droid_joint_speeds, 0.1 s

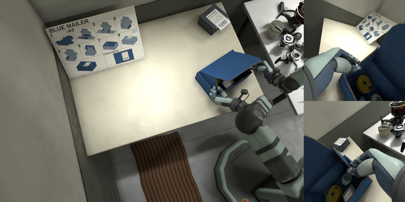R joints 109 6 32 112 45 62 109, 564 -103 125, 74 58 -32, 50 -81 -32, 5, tips 12 27 105, 17 42 105, 2 45 106, -11 39 102. L joints 98 4 48 102 83 57 127, 569 104 125, 83 -40 -38, -33 -91 24, 0, tips 13 -33 105, 20 -44 106, 4 -47 105, -10 -39 102. Torso joints 758. Base. Camera 413 586 1291, 23 -16 -96, -59 -81 -1

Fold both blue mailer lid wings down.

[-0.04, -0.01, -0.02, -0.04, -0.06, 0.01, -0.04, 1.00, 0.000, 0.000, 0.000, 0.000, 0.000, 0.000, 0.000, 0.000, 0.000, 0.000, 0.000, 0.000, -0.02, -0.01, -0.01, -0.04, -0.03, 0.00, -0.03, 1.00, 0.000, 0.000, 0.000, 0.000, 0.000, 0.000, 0.000, 0.000, 0.000, 0.000, 0.000, 0.000, 0.005, 0.000, 0.000, 0.00]
